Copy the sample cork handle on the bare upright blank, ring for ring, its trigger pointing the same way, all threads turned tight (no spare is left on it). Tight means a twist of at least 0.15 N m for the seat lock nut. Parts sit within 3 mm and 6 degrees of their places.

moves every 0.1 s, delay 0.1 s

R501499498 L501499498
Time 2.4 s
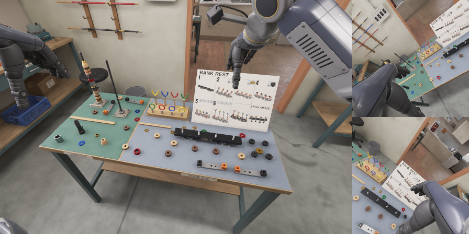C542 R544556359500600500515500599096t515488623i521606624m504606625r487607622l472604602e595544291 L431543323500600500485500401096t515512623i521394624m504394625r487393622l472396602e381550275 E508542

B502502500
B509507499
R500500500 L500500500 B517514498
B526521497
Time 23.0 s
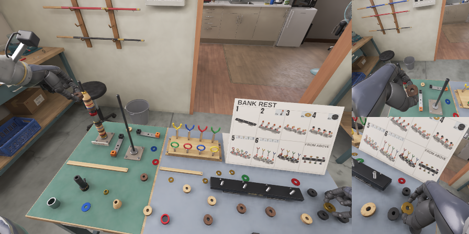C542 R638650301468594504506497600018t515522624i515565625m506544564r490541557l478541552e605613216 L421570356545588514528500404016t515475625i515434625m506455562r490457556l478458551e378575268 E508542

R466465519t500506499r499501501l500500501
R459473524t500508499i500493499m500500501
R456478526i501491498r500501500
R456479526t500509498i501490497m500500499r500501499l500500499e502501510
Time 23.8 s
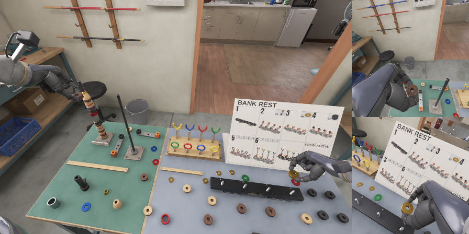C542 R599628323468595504506498600018t515523625i516565626m506545563r490543556l478542551e607613224 L421570356545588514529500404016t515475625i515434625m506455562r490457556l478458551e379575268 E508542

R453479518e507495523
R453479517t501510498i501490497r500500499e507493526
R452479515500500501500t501509498i501491498l501500500
R451479514t501508498i501492498
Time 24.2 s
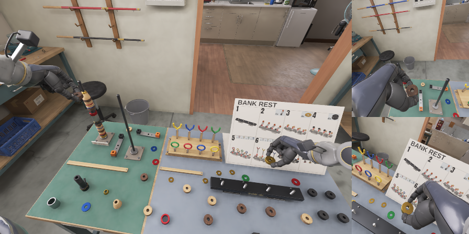C542 R580619330468595503506498600018t516522625i515565626m506545563r490543556l478542551e610610235 L421570356545588514529500404016t515475625i515434625m506455562r490457556l478458551e379575268 E508542

R451479514t500507499i500494499m500500501r500500501l501499501
R451479513t500508499i500492498e503484540
R451479512t501509498i501491497
R451479512t500508499i501492498
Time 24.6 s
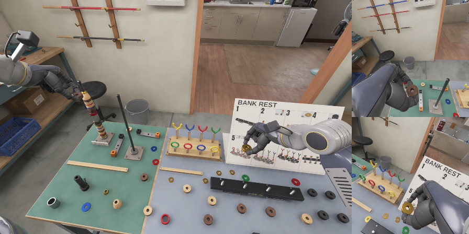C542 R559610336468595503506499600018t516522625i515566626m507545564r490543557l478541552e611604252 L421570356545588514529500404016t515475625i515434625m506455562r490457556l478458551e379575268 E508542

R451479513t500506499i501493499
R451479513t500508498i501492498e486477548
R451479512t500505499i501494499m500499501r500500501e482474547
R451479512500500500500m500499502r500499501l500500501e477475546
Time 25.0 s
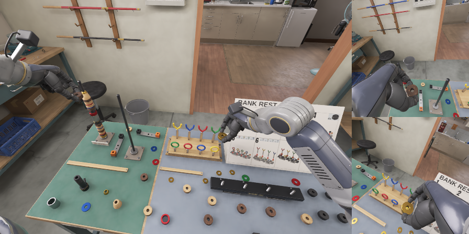C542 R537601343468595503506499600018t516522624i515566626m507545564r490543557l478541552e606594273 L421570356545588514529500404016t515475625i515434625m506455562r490457556l478458551e379575268 E508542

R451479512r500499502e471476544
R451479513m500500502l501499502e468476540
R452479513e465475536
R452479512e462475532
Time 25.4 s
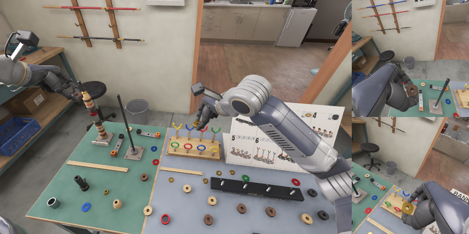C542 R515592349468595503506499600018t516522624i515566626m507544566r490542559l479540554e592583291 L421570356545588514529500404016t515475625i515434625m506455562r490457556l478458551e379575268 E508542

R452478512500500501500e460476528
R452479512t500506499e458477524
R452479512t500508499i501492498l500501499e456477520
R452479512t500509499i501491498m500500499r500501499e455475516
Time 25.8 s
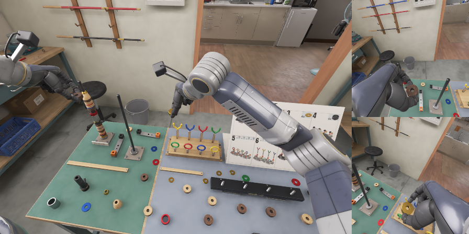C542 R491582356467595502506500600018t516522624i515566626m507544566r490542559l479541553e574573302 L422570355545588514529500404016t515475625i515434625m506455562r490457556l478458551e379575268 E508542

R452479512t500510498i501490497m500501498r500501498l500501498
R452479511t501511498i502489497r500501497
R452479511t501512497i502488496m500501498l500501498
R454481511
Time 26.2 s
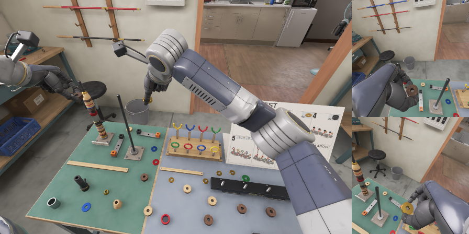C542 R472574361467595502506500600018t516522625i515565625m507545564r490543557l478541552e552562306 L422571355545588514529500404016t515475625i515434625m506455562r490457556l478458551e379575268 E508542

R462486508i501489497
R473491504m500500499e471485495
R488496502
R498498500
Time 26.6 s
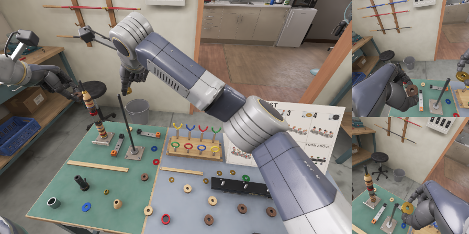C542 R459570364467595502506500600018t516523624i515566625m507545563r490543556l478542551e540555304 L422570355545588514529500404016t515475625i515434625m506455562r490457556l478458551e380575268 E508542

Rt500508499i502492498
R502500498500500500500t500505500i501494499m500500501l500499501
R500500499m500499502r500499502l501499502
R495500499m500499503
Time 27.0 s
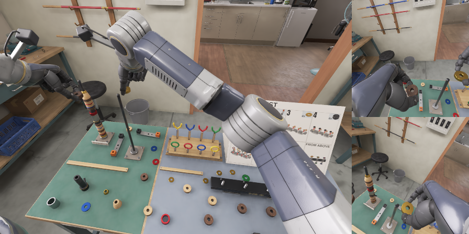C542 R459570365467595502506500600018t516522625i515566626m507545564r490542557l478541552e539555304 L422570355545588514528500404016t515475625i515434625m506455562r490457556l478458551e379575268 E508542

R490500500t500506499m500499503r500499502
R487500501
R487500501
R491502500
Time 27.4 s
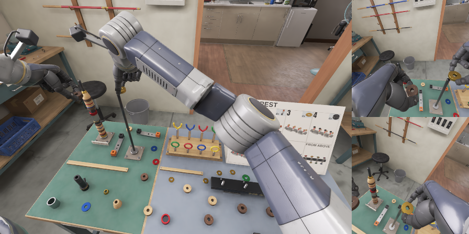C542 R454570365468595502506500600018t516522625i515566626m507544566r490542559l479541553e533554303 L422570355545588514529500404016t515475625i515434625m506455562r490457556l478458551e379575268 E508542

R495504499
R499506499
R501507499
R501509499
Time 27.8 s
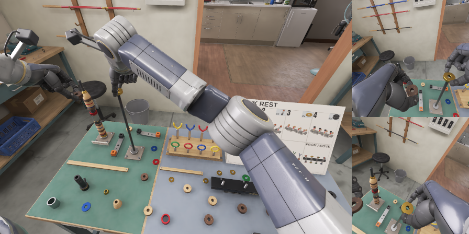C542 R452573366467595502506500600018t516522625i515566626m507544566r490542559l479541553e532555302 L422570355545588514529500404016t515475625i515434625m506455562r490457556l478458551e379575268 E508542

R501509498500500501500
R502509498500500504500t500507498i501493498l500500501
R503508499500501508500t500509498i501492498
R504505500500500510500t500510498i501492498m500501498r500501499l500500499
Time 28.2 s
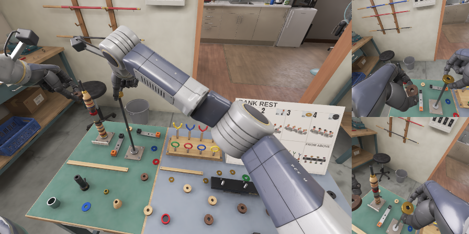C542 R452577366460592502506500600018t516521624i515564625m507544566r490542559l478541554e536560304 L422570356545588514529500404016t515475625i515434625m506455562r490457556l478458551e379575268 E508542

R504507499500500510500t500512498i501492498r500501498
R503519499t500514497i501491497m500501498l500501498e512516502
R501534500500500502500m500500498r500501498e508519500
R501545500e507526498
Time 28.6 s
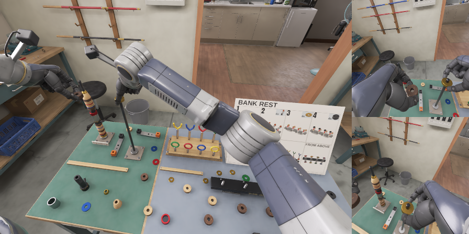C542 R452588366453588502506500600018t515521624i515564625m507545563r490543557l478542551e541568305 L422570356545588514529500404016t515475625i515434625m506455562r490457556l478458551e379575268 E508542

R502551499e507529497
R502553499e506529495
R502554500t501512498i501492499e504527494 Lt501487497
R502554499t501513497i501491498e503526493
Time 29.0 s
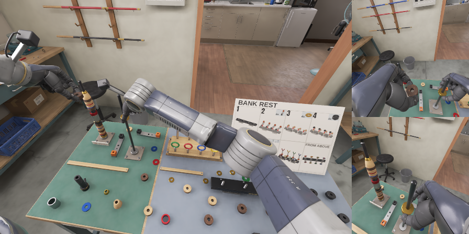C542 R452612366453588502506501600018t515521624i515564625m507545563r490543556l478542551e544580303 L422570356545588514529500404016t515475625i515434625m506455562r490457556l478458551e379575268 E508542

R502553499e501525492
R501553499i502490497e498524491
R501553500e496522490
R501553499e495520490
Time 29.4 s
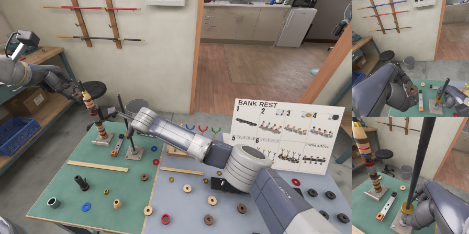C542 R452633366453588502506501600018t515521624i516564625m507545563r490543556l478542551e544591299 L422570356545588514529500404016t515475625i515434625m506455562r490457556l478458551e379575268 E508542

R501551499t501512498i501492498e493518490
R501544499t500508499i500496499e492514491
R501534499t500509499i500494499
R502520499t501512498i501493498
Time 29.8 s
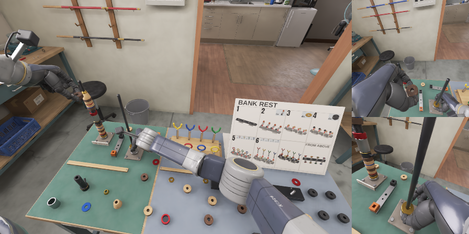C542 R452652366454589502506501600018t515521624i515565625m507545563r490543556l478542551e541597295 L422570356545588514529500404016t515475625i515434625m506455562r490457556l478458551e379575268 E508542

R501508499t501508499i501496499m500500501
R501502499t501507499m500500502r500499501l501499501
Rt500508498m500500503r500499502
Rt500507499l501499502
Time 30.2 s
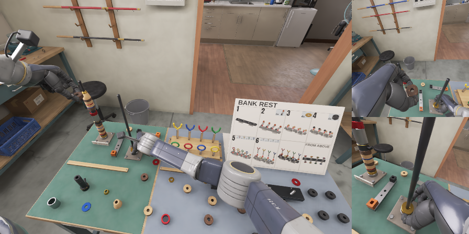C542 R452655366453588502506501600018t516521624i516565625m507544565r490542558l479541552e540598294 L422570356545588514528500404016t515475625i515434625m506455562r490457556l478458551e379575268 E508542

Ri500496499r499500502
Rt500508499m500500501
Rt500504500i499502501
Rt500491502i499517503m500500502r500499501
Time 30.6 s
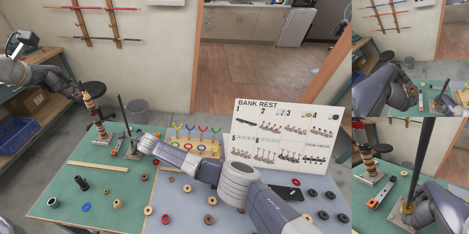C542 R452655365453588502506501600019t516521625i515567626m507544566r490542559l479541553e540598294 L422570356545588514528500404016t515475625i515434625m506455562r490457556l478458551e379575268 E508542

Rt500482501i499528501m499501504r500500502l501500502
Rt499471499i499535497m499499507r500500502l500500502
Rt500476498i501525496m500499507r500498504l501498503
Rt500485497r500498504l501498503
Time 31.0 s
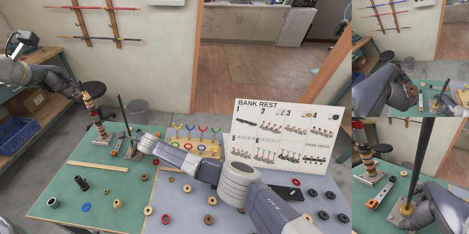C542 R452655366453588502506501600063t515495625i514602625m506544573r490541562l479540556e540598294 L422570356545588514529500404016t515475625i515434625m506455562r490457556l478458551e379575268 E508542

Rt500493498l500499504
Rr500500502l500500502
Rr500500502
R503499499t500508501i500496501l500500501 L503499499
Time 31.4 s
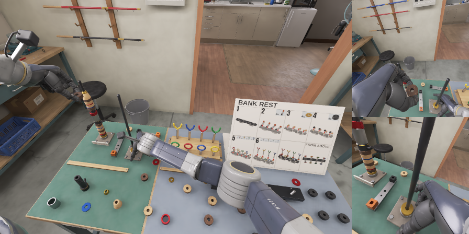C542 R452655366453588502506500600071t515488623i515605624m507543574r490540566l479539559e540598294 L422570356545588514529500404016t515475625i515434625m506455562r490457556l478458551e379575268 E508542

R514495497t500512501i500488501 L513499502
R525490493t500514501i500488501 L525499507
R527480483500502500500t500511497i500491499 L538499511
R524471472500503500500t500511490i500490489e534506497 L544499513e509489526
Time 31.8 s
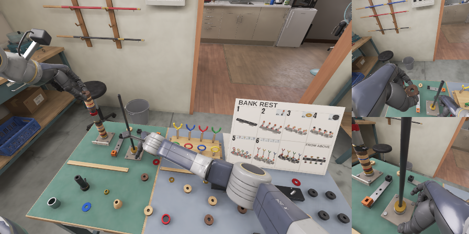C542 R461650362453588503507500600050t515503624i515591625m507543575r490540566l478539560e551601294 L432570359545588513528500404016t515475625i515434625m506455562r490457556l478458551e381573274 E508542

R526471466500503500500t501513483i501488484e535507494 L537499510
R531478465500503500500i501489484e536510490 L526499506
R540486470500503500500t499501498i499500500e538512485 L514499503
R548491477499503500500t499504498i499498500m500500498r500500498l501500498e541513480 L505499500
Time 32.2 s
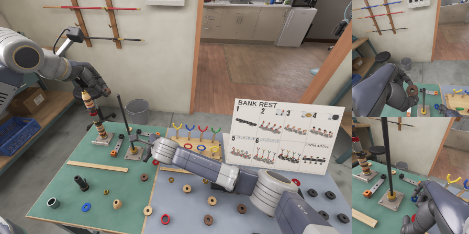C542 R477640348453588507513499599033t516514611i515580613m507543574r490540566l478539560e568606289 L443571362545588513529500404016t515475625i515434625m506455562r490457556l478458551e384570281 E508542

R552496482499503500500t500500499i500501499m499500500r500501500l501500500e541513475
R553499484500503500500t500503497i501496495m500500499r500500499l500500499e539512472
R554499485500504499500t500503499i501496497m500500497r500501498l500501498e538510468
R555500486499504499500t500506499i501494498r500500497l501500497e536509465
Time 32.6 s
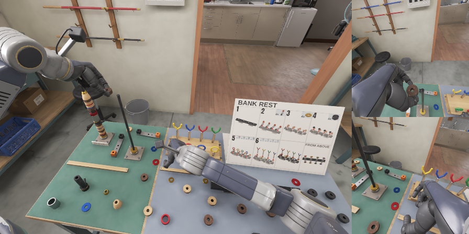C542 R497639342454588509518499598028t516517608i516576609m506544573r490540565l478539558e585612276 L443570362545588513528500404016t515475625i515434625m506455562r490457556l478458551e384570281 E508542

R554500486499503500500t500498500i500502500m500500501r500500501l500500501e534506463
R554501486499503500500t501499498i500502499m500500503l500500502e533503461
R554500487499503500500l500500502e531500459
R555501487499503499500t500500499r500500501e529497458
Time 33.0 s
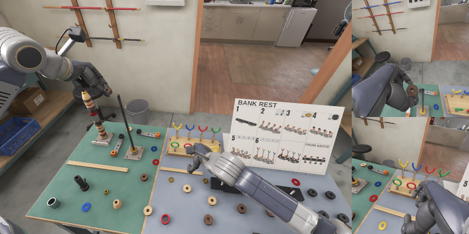C542 R520639336454588511524500597027t516518607i516576608m506544574r490540566l479539559e599614258 L443570362545588514528500404016t515475625i515434625m506455562r490457556l478458551e384570281 E508542

R554501486500503499500e527493457
R554500486500503500500e525489457
R554500487500504500500e523486458
R554500487499504500500
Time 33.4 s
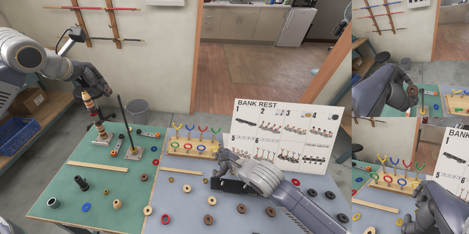C542 R544639331455588514529499596027t516518607i516576607m506544574r490540566l479539559e610610238 L443570362545588514528500404016t515475625i515434625m506455562r490457556l478458551e384570282 E508542

R554500487499503500500
R554500487500503500500e516477462
R554500487500504500500e514474464
R554499487500504500500
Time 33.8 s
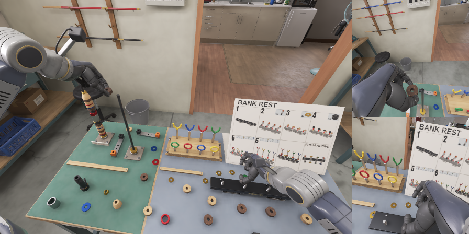C542 R567639325456588516534500594027t516518607i516576607m506544574r490540566l479539559e616600221 L443570363545588514528500404016t515475625i515434625m506455562r490457556l478458551e384570282 E508542

R553499486500503500500
R553500487500503500500
R553500487500504500500
R553500488500504500500e504477482
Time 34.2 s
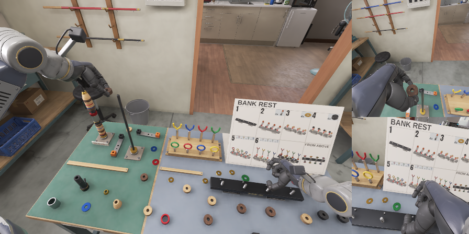C542 R593640319456588519540500592027t516518607i516576607m506544574r490540566l479539559e618590208 L443570363545588514528500404016t515475625i515434625m506455562r490457556l478458551e383570282 E508542

R553501489500503500500e502483487
R554503491500503500500e499493491
R553507496500504500500
R550512502500504499500
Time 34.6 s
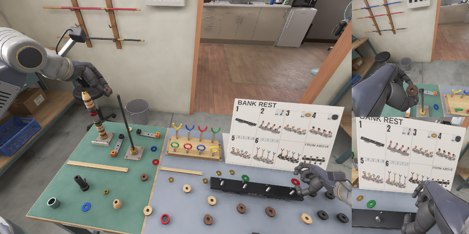C542 R614641316457588521544500590027t516518607i516576607m506544574r490540566l479539559e618586204 L443570363545588514528500404016t515475625i515434625m506455562r490457556l478458551e383570282 E508542

R537521515500503499500
R522529526500503500500e504515532
R510529524
R504524514
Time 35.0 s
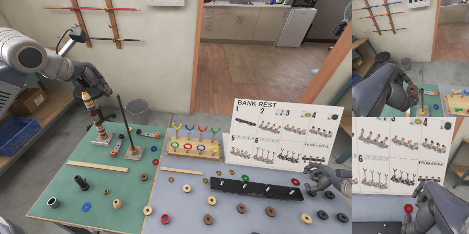C542 R626652324458588522547500588027t516518607i516576607m506544574r490540566l479539559e619592214 L443571363545588514529500404016t515475625i515434625m506455562r490457556l478458551e383570282 E508542

R500513506
hold
hold
hold
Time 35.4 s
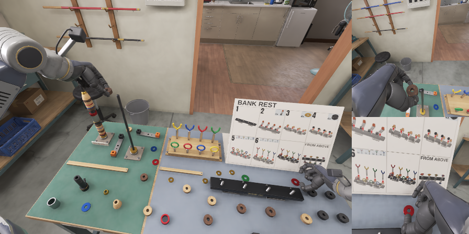C542 R626656326458588523548500588027t516518607i516576607m506544574r490540566l479539559e618595217 L443570363545588514529500404016t515475625i515434625m506455562r490457556l478458551e383570282 E508542

hold
hold
hold
L500500498
hold
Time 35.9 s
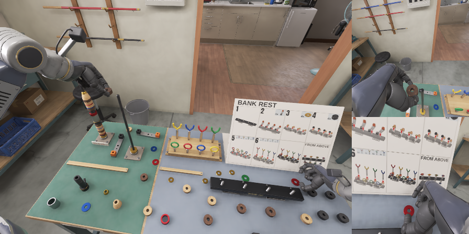C542 R626656326459588523548500588027t516518607i516576607m506544574r490540566l479539559e618594217 L443570363545588514528500404016t515475625i515434625m506455562r490457556l478458551e383570282 E508542

hold
hold
R499507500t500502500i500499500 L505500501
R499514500t501504499i501496499m500500498r500500498l500500499 L511500503
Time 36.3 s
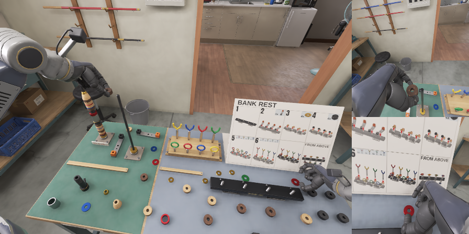C542 R626657326459588523548500588027t516518607i516576607m506544574r490540566l479539559e618595217 L444571363545588514528500404016t515475625i515434625m506455562r490457556l478458551e384570282 E508542

R499517500t500501500i500499500m499500500r500500501l500500501 L514500504
R500516499t500503500i500497500m500500499r500500499l500500499 L513500504
R500511499t500499500i500499500m500500501r500500501l500500501 L510502503
R500506499t500502500i500497500m500500499r500500499l501500499 L505505501
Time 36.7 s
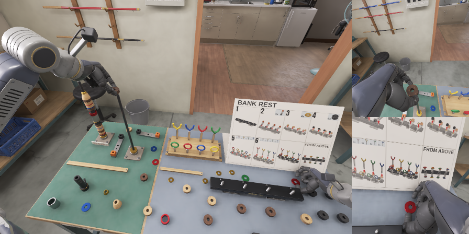C542 R626664326458588523548500588023t516521606i517573607m506544573r490540565l478539559e616600218 L450572365545588513528500404016t515475625i515434625m506455562r490457556l478458551e386569286 E508542

Rt501499500i500501500m500500501r500500501l501500501 L502506499
L500507499
Rl500500501 L499509499
Rt500499500 L499512499
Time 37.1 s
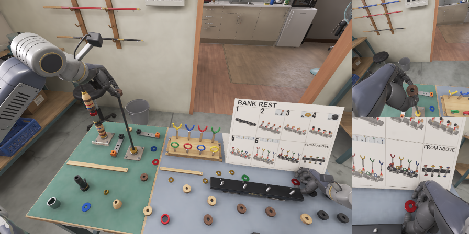C542 R626664326458588523548500588024t517520606i517574607m506544574r490540566l479539560e616600218 L450575365545588514529500404016t515475625i515434625m506455562r490457556l478458551e386572286 E508542

L499522499e499512494
L500534499e499521490
L499544499e501528488
Re503496502 L499551499e502532485
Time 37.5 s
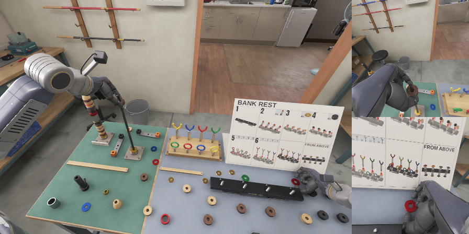C542 R626664326459588523548500588024t517520606i517574607m506544574r490540566l479539560e616600218 L450589365545588514528500404016t515475625i515434625m506455562r490457556l478458551e386581282 E508542

L500554499e504533484
L500553499e506533483
L500552499e508531483
L499553499e509529483
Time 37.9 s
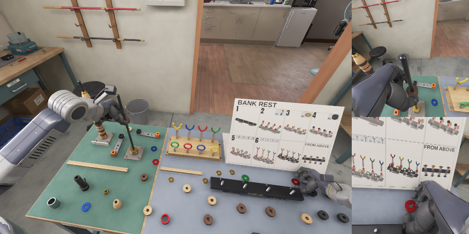C542 R626664326459588523548500588024t517520606i517574607m506544574r490540566l479539560e616599219 L450612365545588513528500404016t515475625i515434625m506455562r490457556l478458551e388595274 E508542

L499553499e510528483
L499553499e512527484
L499553499e513524485
L500552499e513521487
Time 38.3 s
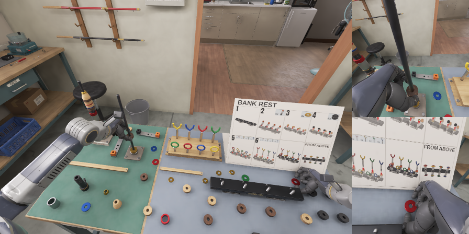C542 R626664326459588523548500588024t517520606i517574607m506544574r490540566l479539560e616599219 L450639365545588513528500404016t515475625i515434625m506455562r490457556l478458551e393606267 E508542

L500544499
L499533499
L499520499
L499510499
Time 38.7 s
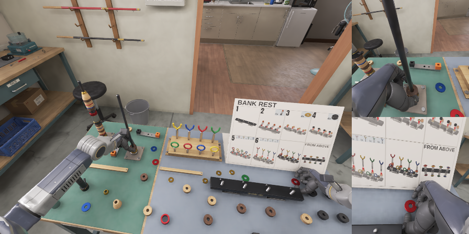C542 R626664326459588523548500588024t517520606i517574607m506544574r490540566l479539560e616599219 L450651365545588513528500404016t515475625i515434625m506455562r490457556l478458551e397612263 E508542

hold
hold
hold
Rt500503500i500496500 L498501499t500490498i501509498
Rt500504500 L496500498t500497499i500503499
